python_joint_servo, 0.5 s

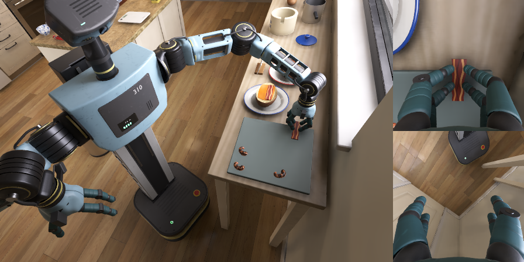R joints 123 90 -88 139 118 -112 -7, 275 -299 268, 0 0 -100, 48 88 0, 112, tips 19 -66 131, 19 66 131, -19 66 131, -19 -66 131. L joints 93 62 -113 68 -80 71 24, 515 469 28, 0 -1 -100, 94 34 0, 15, tips 19 16 131, 19 -15 131, -19 -15 131, -19 15 131. Torso joints 716. Base. Camera 647 -202 788, -48 40 -78, 75 65 -12
right.servo_j([2.152, 1.568, -1.534, 2.427, 2.063, -1.961, -0.114])
right.gripper.move(0.112)
right.move_thumb(0.019, -0.066, 0.131)
right.move_index(0.019, 0.066, 0.131)
right.move_middle(-0.019, 0.066, 0.131)
right.move_ring(-0.019, -0.066, 0.131)
left.servo_j([1.624, 1.079, -1.976, 1.191, -1.403, 1.247, 0.422])
left.gripper.move(0.015)
left.move_thumb(0.019, 0.016, 0.131)
left.move_index(0.019, -0.015, 0.131)
left.move_middle(-0.019, -0.015, 0.131)
left.move_ring(-0.019, 0.015, 0.131)
torso.move(0.716)
base.move(0.000, 0.000, 0.000)

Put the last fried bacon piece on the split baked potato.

left.servo_j([1.623, 1.082, -1.976, 1.188, -1.403, 1.247, 0.428])
left.gripper.move(0.030)
left.move_thumb(0.019, 0.023, 0.131)
left.move_index(0.019, -0.023, 0.131)
left.move_middle(-0.019, -0.024, 0.131)
left.move_ring(-0.019, 0.023, 0.131)
